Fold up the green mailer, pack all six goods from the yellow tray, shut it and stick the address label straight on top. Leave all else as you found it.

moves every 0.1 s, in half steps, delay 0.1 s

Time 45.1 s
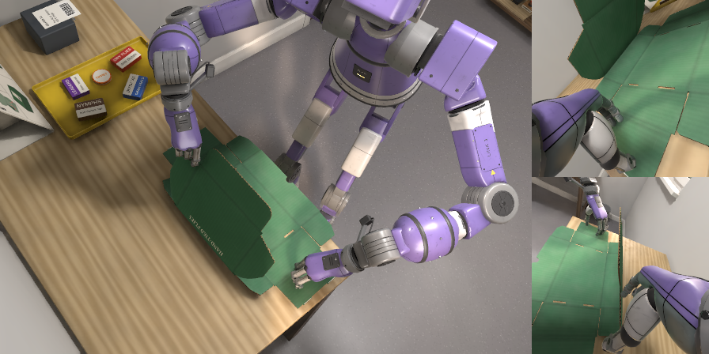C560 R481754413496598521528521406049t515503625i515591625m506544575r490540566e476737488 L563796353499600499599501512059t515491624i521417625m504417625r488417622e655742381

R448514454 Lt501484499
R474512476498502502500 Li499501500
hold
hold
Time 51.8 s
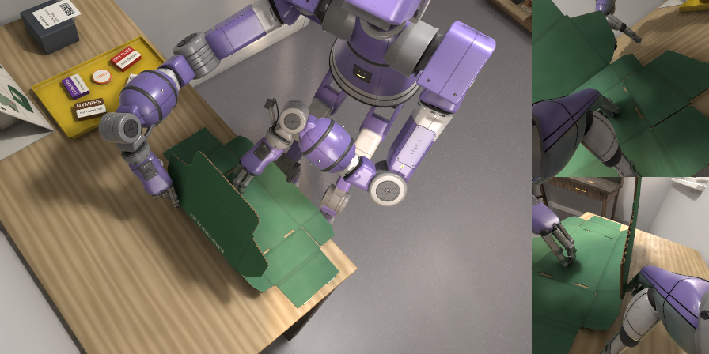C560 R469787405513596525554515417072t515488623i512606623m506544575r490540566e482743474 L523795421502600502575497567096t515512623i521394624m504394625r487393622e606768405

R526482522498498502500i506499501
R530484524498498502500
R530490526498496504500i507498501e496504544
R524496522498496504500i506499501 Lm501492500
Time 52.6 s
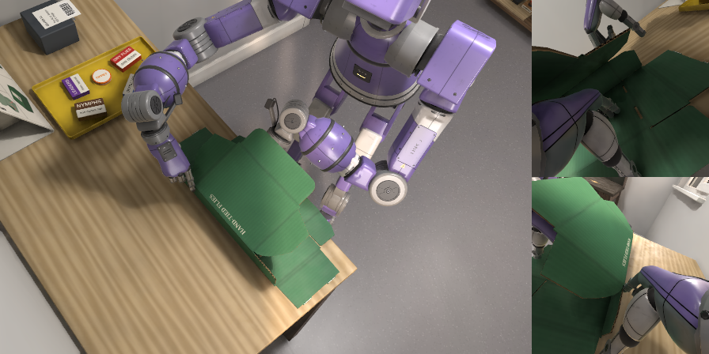C560 R477781412508597521553514416071t515488623i517604625m506544575r490540566e481745488 L523795421502600502575497566096t515512623i521394624m504394625r487393622e606768405

hold
Ri501503499
hold
Ri501504499
hold
Ri500503499
Ri500502499
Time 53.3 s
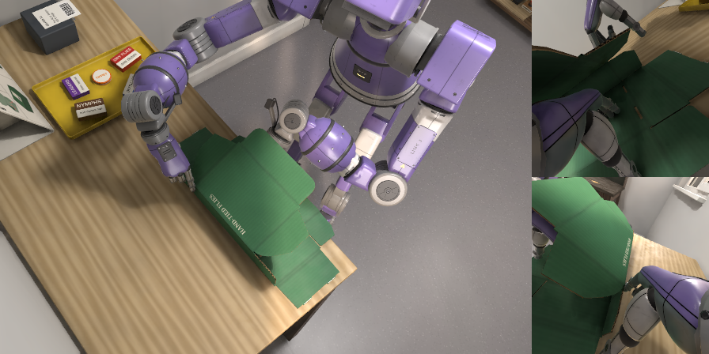C560 R477781412509597521553514416072t515488623i517606624m506544575r490540566e481745488 L523795421502600502575497566096t515512623i521394624m504394625r487393622e606768405

R506502504498500500500 Lm501492501
R516498514496500504500
R524498522496498506500
R528502526496498504500
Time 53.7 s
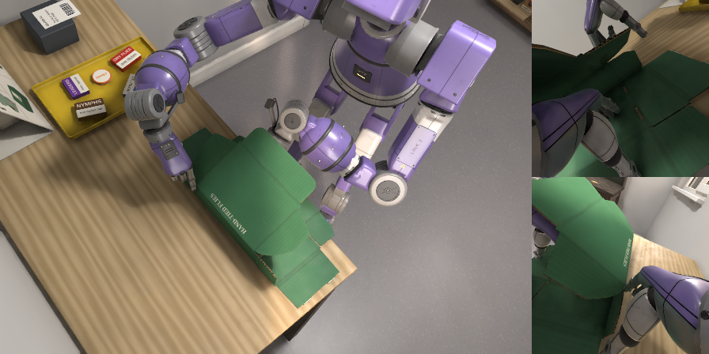C560 R479781414507598520553513416072t515488623i514606624m506544575r490540566e481746491 L523795421502600502575498566096t515512623i521394624m504394626r487393622e606768405

R522504520 Lm501491499
R512504510
Ri505501500
Ri506501500
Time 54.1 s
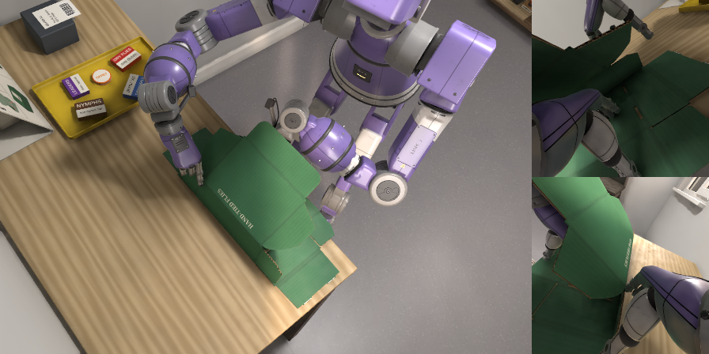C560 R483781418505598518552513415072t515488623i512606623m506544575r490540566e482747497 L523795421502600502575498566096t515512623i521394624m504394626r487393622e606768405

R500502500i507501500
hold
Ri506501500
Ri506501500 Lm502491499
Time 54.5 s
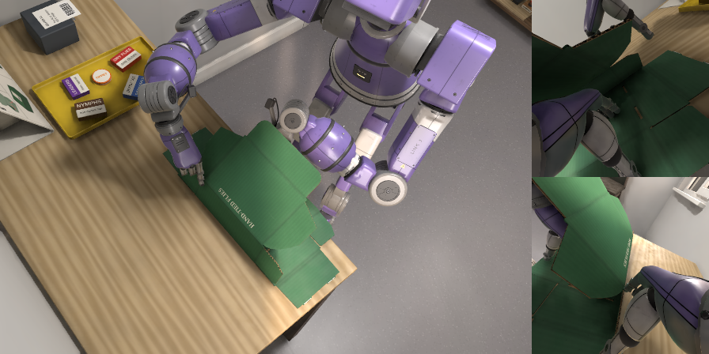C560 R483781418505598518552513415072t515488623i514606623m506544575r490540566e482747497 L523795421502600502575498566096t515512623i521394624m504394626r487393622e606768405

hold
hold
Lm502491499
hold
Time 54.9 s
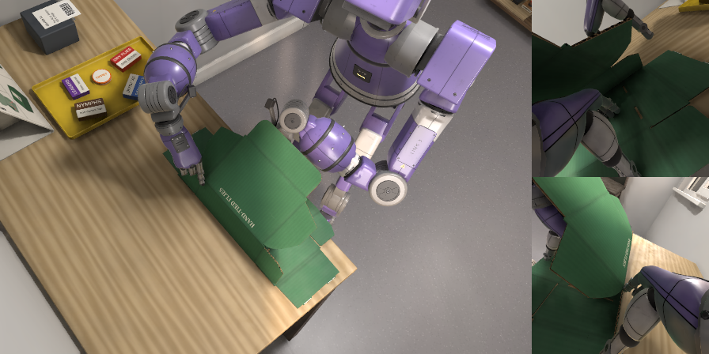C560 R483781418505598518552513415071t515488623i516605624m506544575r490540566e482747497 L523795421502600502575498567096t515512623i521394624m504394625r487393622e606768405

hold
Lm501491499
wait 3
R508506508
R518510516i504502499
R522514520
R522518518i504503499
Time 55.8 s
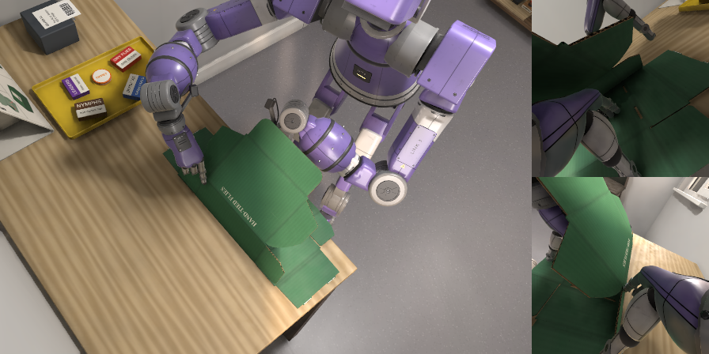C560 R485782419505598518552513415071t515488623i516605624m506544575r490540566e482747499 L523795421502600502575497566096t515512623i521394624m504394625r487393622e606768405

R520520518
R516520516i504504498
R510516510
Ri505504498
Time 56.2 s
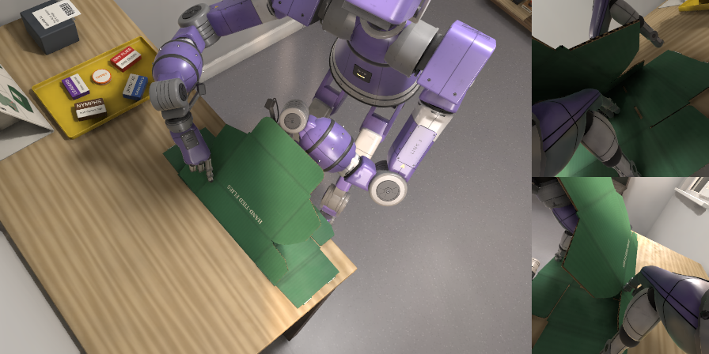C560 R489785423505598517552512415072t515488623i515606623m506544575r490540566e483748504 L523795421502600502575497566096t515512623i521394624m504393625r487393622e606768405

R504508502502496500500
hold
hold
R494498492
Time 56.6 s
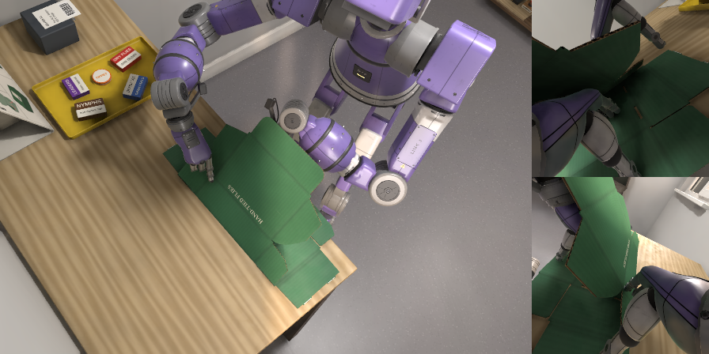C560 R489785423505598517552512415072t515488623i514607623m506544575r490540566e483748505 L523795421502600502575497567096t515512623i521394624m504393625r487393622e606768405

R484488484i506504498
R476484476i505504498
R470484472
R468490472504498496500 Lm501492500
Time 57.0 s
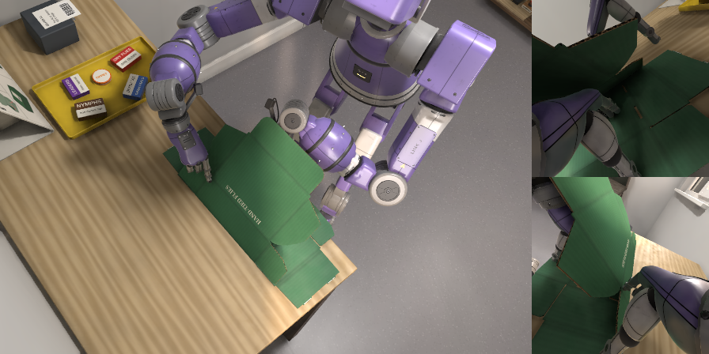C560 R486782420505598517552512416072t515488623i518607624m506544575r490540566e482747501 L523795421502600502575497566096t515512623i521394624m504393625r487393622e606768405

R470496474506498494500i502505497
R480498482i499505497
Ri498505497
Ri497505497
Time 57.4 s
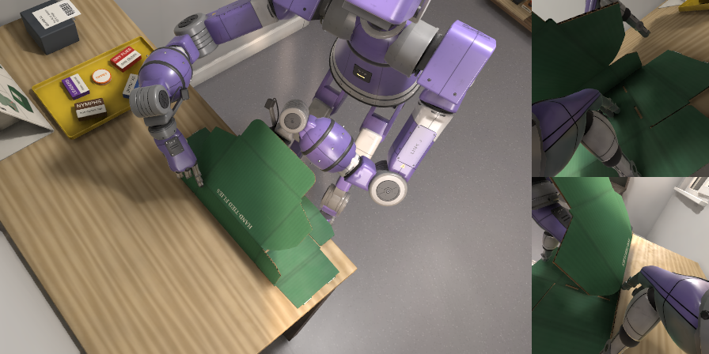C560 R481780415508598520554513417073t515488623i520607623m506544575r490540566e481746492 L523795421502600502575497566096t515512623i521394624m504394625r487393622e606768405

hold
Ri498504497
hold
R496504498i499503498 Lm502492500
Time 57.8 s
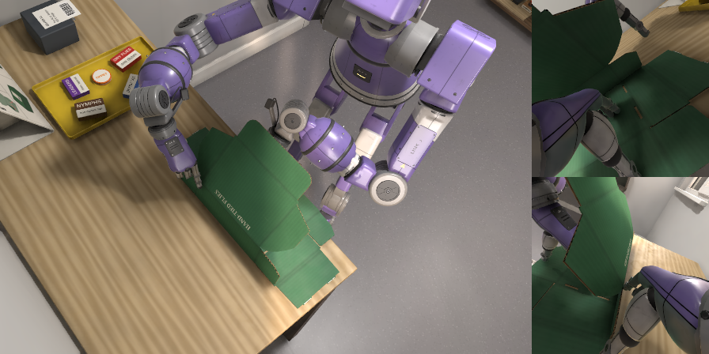C560 R481780415507598520554513417073t515488623i516608623m506544575r490540566e481746492 L523795421502600502575497566096t515512623i521394624m504393625r487393622e606768405

Ri500503498
Ri500503498
hold
hold
R486506488502500498500 Lm501492500
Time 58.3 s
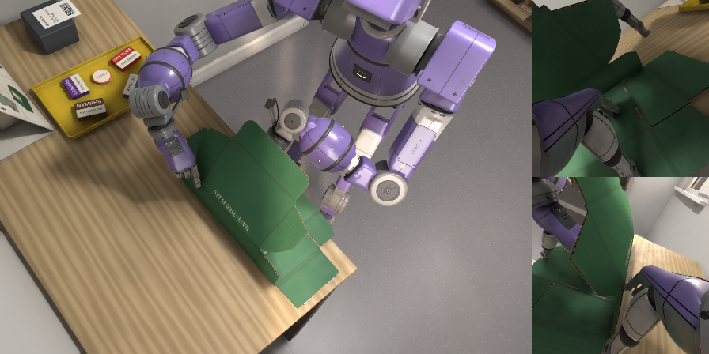C560 R481781415507598520554513417073t515488623i515608623m506544575r490540566e481746492 L523795421502600502575497567096t515512623i521394624m504393625r487393622e606768405

R476508480 L500516498t500498501i500507502m500499501r500503500
R482504484502500498500i501500500 L500498498t500492501i500513501m500508500r500508500
R492502494i500499500 L504480494506502494500t500488501i500515501m500512500r500511500
L518476474504512500500t500486501i500511500r500511499
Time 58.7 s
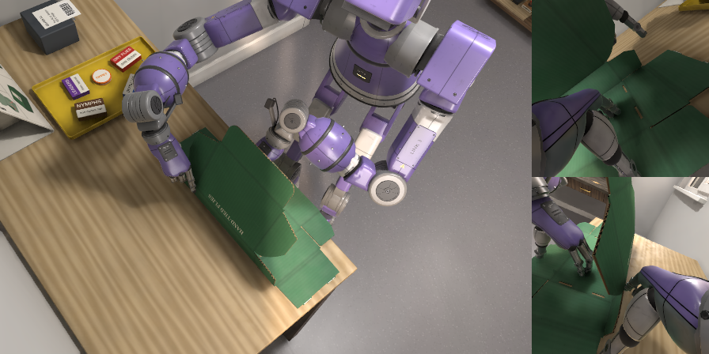C560 R478782413509597521554513417072t515488623i515607623m506544575r490540566e481746488 L523795421503600502575496566096t515510624i521401626m504394626r488397622e606768405

Ri500501500 L538484454500520506500i500511500m500511500r500511500
L548492444498524510500i500512500m500512500r500511500
L546494444498524510500t499498498i500511500m500512500r500512500e588476448
L544494444498524510500t499493499i500512500m500512500r500512500
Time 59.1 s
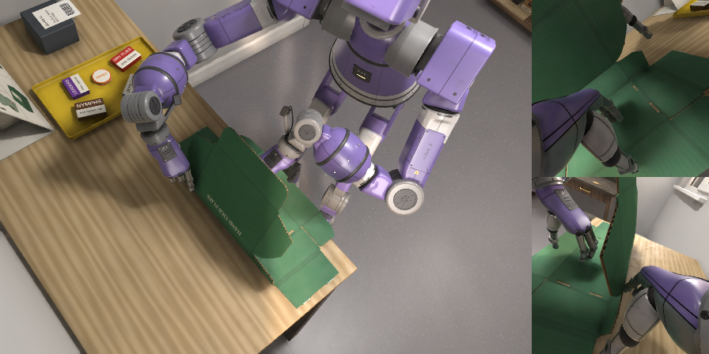C560 R477781412509597522554514417071t515488623i515605624m506544575r490540566e481745488 L530791413499600502583499556067t516496625i521417626m504410625r488411622e617766397

L544492442498524510500t500490500i500512500m500512500r500512500
L544494444500524510500t500489500i500513500m500512500r500512500
L546494444498524512500t500489500i500506500m500512500r500512500
L546494444498524512500t500489500i500505500m500511500r500505500
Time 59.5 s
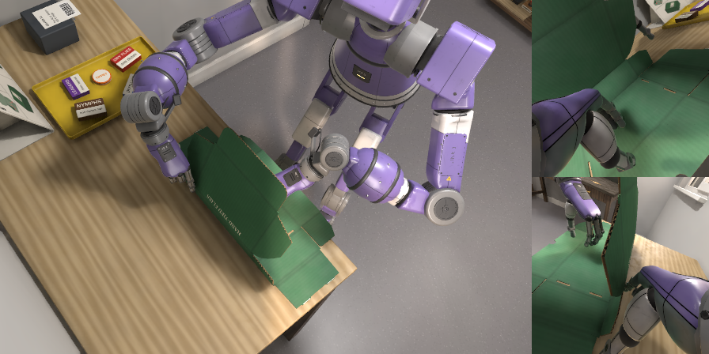C560 R477781412509597521554514417072t515488623i515606624m506544575r490540566e481746488 L540789400492600501591507540043t515487625i521432626m504426625r488426622e637758388

L542494444498524510500t500489500m500505500r500505500
L530498446498524510500i500501500r500504500
L518500450498524512500t501491498i500506498m500504499
L510500452498524512500t500498500i500501500m500502500
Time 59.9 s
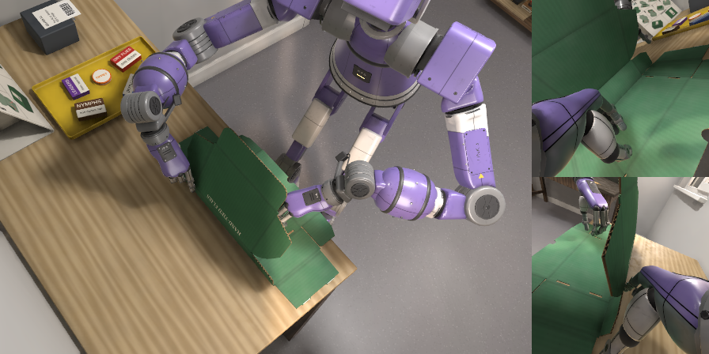C560 R477781412509597522554514417072t515488623i515606624m506544575r490540566e481746488 L548788388484599501596515522024t515474625i521436626m504435625r488435622e654747384

L506500452498524512500t500497499i500502499e518456480
L506502454498524510500t501488497i499505499m500502499
L506502454498524510500t500499500i500499500m500501500
L506502452498522512500t500494499i500502499m500502499
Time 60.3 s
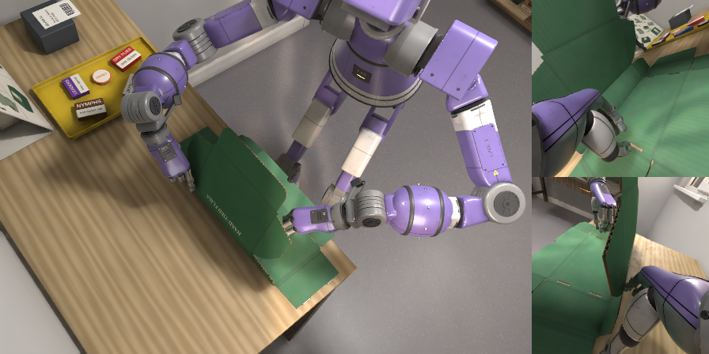C560 R477782412509597522554514417072t515488623i515606624m506544575r490540566e481746488 L549788378476597503597524503014t515468623i521440624m504437625r488437622e658738380

L506502450498522512500t499506502i500495501m500498501
L506502452496524510500
L504502454496526512500
L504502456498526512500
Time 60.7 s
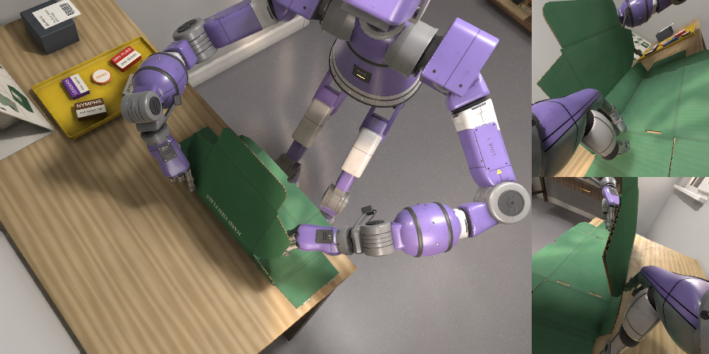C560 R477781412509597522554514417072t515488623i515606624m506544575r490540566e481746488 L551788367469595505594532486015t515468624i521438625m504437625r488437622e657735378

L500502456498522510500
L484504458498518508500
L470510464498512506500
L476522478e460512496
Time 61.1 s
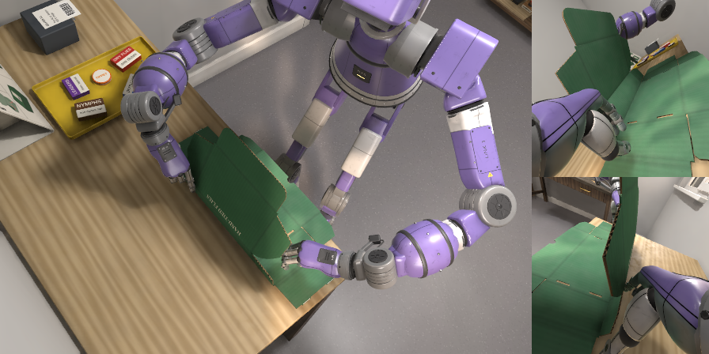C560 R477781412509597522554514417072t515488623i515606624m506544575r490540566e481746488 L550789358463592510587539471018t515470624i521437625m504436626r488437622e651740378

L492534494e480510502
L500538500e488514506
L502534502500500500500e492516506
L502526502
